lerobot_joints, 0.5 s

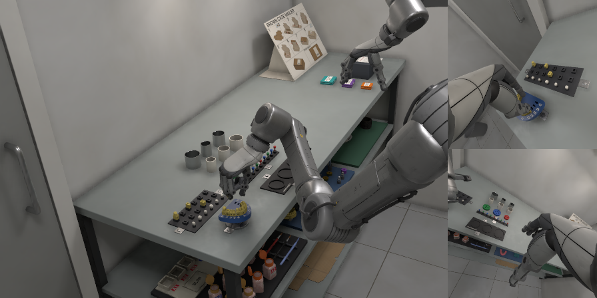R joints 57 77 -45 129 -119 80 -115, 515 -250 308, 0 0 -100, 100 0 0, 104, tips 9 -10 133, 25 112 135, 7 113 135, -11 113 131. L joints 34 3 -29 79 -18 -112 95, 657 156 87, 1 0 -100, -37 -93 -1, 8, tips 16 -33 134, 17 -68 135, 7 -47 78, -11 -43 70. Torso joints 861. Base. Camera -137 938 843, 64 -60 -48, -72 -69 -8
{"right_j1.pos": 56.5, "right_j2.pos": 77.2, "right_j3.pos": -44.8, "right_j4.pos": 128.9, "right_j5.pos": -118.7, "right_j6.pos": 79.9, "right_j7.pos": -115.2, "right_grip.pos": 100, "right_thumb_x.pos": 8.8, "right_thumb_y.pos": -10.0, "right_thumb_z.pos": 133.1, "right_index_x.pos": 24.9, "right_index_y.pos": 112.2, "right_index_z.pos": 134.9, "right_middle_x.pos": 6.5, "right_middle_y.pos": 112.7, "right_middle_z.pos": 135.3, "right_ring_x.pos": -11.4, "right_ring_y.pos": 113.1, "right_ring_z.pos": 131.3, "left_j1.pos": 34.4, "left_j2.pos": 2.5, "left_j3.pos": -29.1, "left_j4.pos": 78.7, "left_j5.pos": -18.4, "left_j6.pos": -112.0, "left_j7.pos": 95.1, "left_grip.pos": 8, "left_thumb_x.pos": 15.7, "left_thumb_y.pos": -33.1, "left_thumb_z.pos": 134.5, "left_index_x.pos": 16.8, "left_index_y.pos": -68.1, "left_index_z.pos": 135.4, "left_middle_x.pos": 7.0, "left_middle_y.pos": -46.9, "left_middle_z.pos": 77.9, "left_ring_x.pos": -10.7, "left_ring_y.pos": -43.4, "left_ring_z.pos": 69.9, "t1.pos": 861.0, "forward.pos": 0.0, "left.pos": 0.0, "turn_left.pos": 0.0}

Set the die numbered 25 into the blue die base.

{"right_j1.pos": 56.5, "right_j2.pos": 77.2, "right_j3.pos": -44.8, "right_j4.pos": 129.0, "right_j5.pos": -118.7, "right_j6.pos": 79.9, "right_j7.pos": -115.2, "right_grip.pos": 100, "right_thumb_x.pos": 8.8, "right_thumb_y.pos": -9.9, "right_thumb_z.pos": 133.1, "right_index_x.pos": 24.9, "right_index_y.pos": 112.2, "right_index_z.pos": 134.9, "right_middle_x.pos": 6.5, "right_middle_y.pos": 112.7, "right_middle_z.pos": 135.4, "right_ring_x.pos": -11.4, "right_ring_y.pos": 113.0, "right_ring_z.pos": 131.4, "left_j1.pos": 36.4, "left_j2.pos": 10.1, "left_j3.pos": -31.0, "left_j4.pos": 78.3, "left_j5.pos": -9.6, "left_j6.pos": -97.5, "left_j7.pos": 80.8, "left_grip.pos": 2, "left_thumb_x.pos": 16.2, "left_thumb_y.pos": -35.2, "left_thumb_z.pos": 134.0, "left_index_x.pos": 16.9, "left_index_y.pos": -66.7, "left_index_z.pos": 135.0, "left_middle_x.pos": 6.9, "left_middle_y.pos": -46.8, "left_middle_z.pos": 80.5, "left_ring_x.pos": -10.7, "left_ring_y.pos": -43.5, "left_ring_z.pos": 71.7, "t1.pos": 861.4, "forward.pos": 0.0, "left.pos": 0.1, "turn_left.pos": 0.0}
